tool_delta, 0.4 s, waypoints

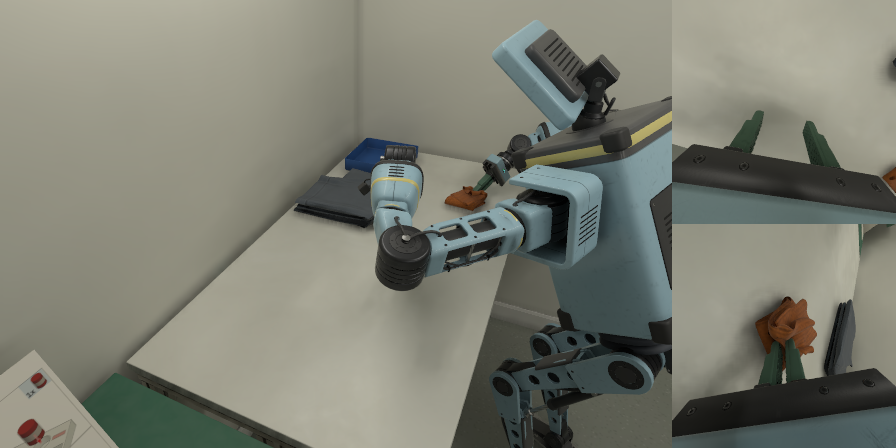R 470 802 1415, -70 59 -40, -52 -81 -28, 7. L 138 692 1007, -1 100 0, 26 0 96, 56. Base. Camera 839, -1 55 84, 100 2 0

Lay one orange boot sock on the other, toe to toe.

R500500500500502498505 L500500500 B500500500
